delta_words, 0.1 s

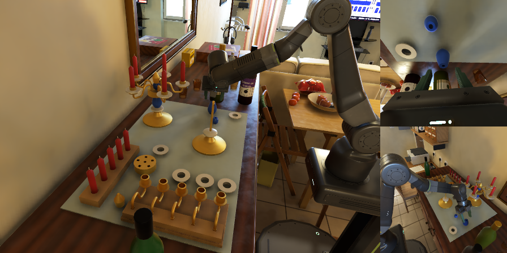R 128 472 984, 5 87 50, -99 0 10, 58. Base. Camera 563, 2 54 84, 100 -4 0

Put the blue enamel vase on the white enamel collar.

R left 1 down 25 away 1 tipright 1
